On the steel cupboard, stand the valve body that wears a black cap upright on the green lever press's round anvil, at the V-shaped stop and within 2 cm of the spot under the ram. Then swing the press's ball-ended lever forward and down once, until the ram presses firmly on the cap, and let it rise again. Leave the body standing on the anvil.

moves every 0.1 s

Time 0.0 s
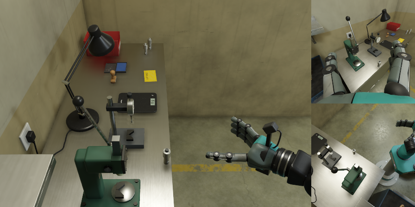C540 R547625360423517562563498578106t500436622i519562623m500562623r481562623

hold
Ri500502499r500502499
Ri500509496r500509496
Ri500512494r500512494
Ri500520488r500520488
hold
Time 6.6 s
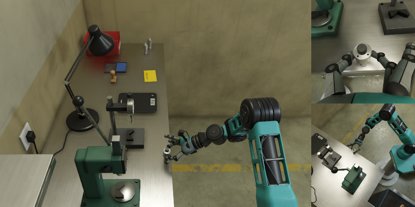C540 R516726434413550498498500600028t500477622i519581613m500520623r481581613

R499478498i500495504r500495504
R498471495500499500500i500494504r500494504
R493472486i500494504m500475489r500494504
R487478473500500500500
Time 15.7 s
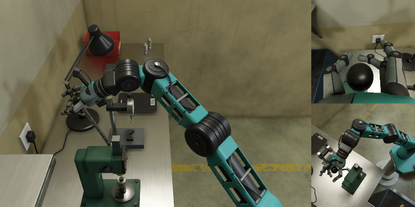C540 R434636407413550499499500600008t500471622i519537629m500494609r481551626

Ri500477499r500492500
Ri500478497m500496496r500492499
R503499500i500478495m500498498r500493499
R515492501i500483495r500493499
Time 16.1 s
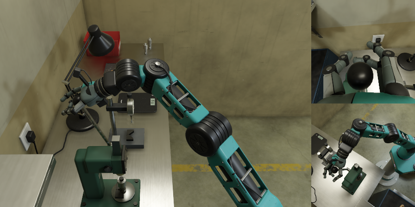C540 R436635407413550499498500600003t500470622i519511626m500488604r481541625

R529484501i500487495r500493498
R540483501500500499500i500491495
R548486501i500493495m500498497
R553491501500500498500i500495495m500497495
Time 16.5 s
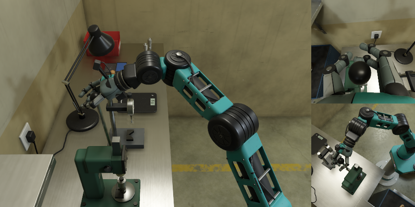C540 R453629407414551499499500600003t500470622i519500620m500489605r481535623

R555496501i500495495m500496493
R555503500i500496495m500495492
R555507500500499498500i500496495m500495492
R554513500i500497495
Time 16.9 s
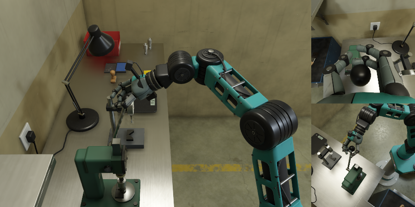C540 R476631408415553499498499600000t500471622i519495614m500486600r481535623

R552519501499500498500m500497496
R550524500i500499498m500499500
R547529501500500498500m500501504
R544534500m500503507
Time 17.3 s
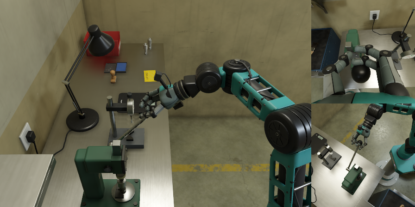C540 R496642408416554499498500600000t500471622i519493612m500486602r481535623

R540538501500500498500m500505508
R536542501m500506507
R531546500500500498500m500506504
R526549500500500498500m500504500
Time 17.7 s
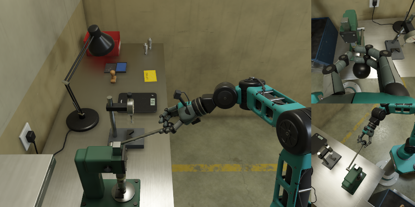C540 R511660407417555499499500600004t500471622i519493612m500489607r481535623

R522550501500500498500m500502497
R516548501500500498500m500500495
R511542501m500498494
R506535501499499498500m500495493
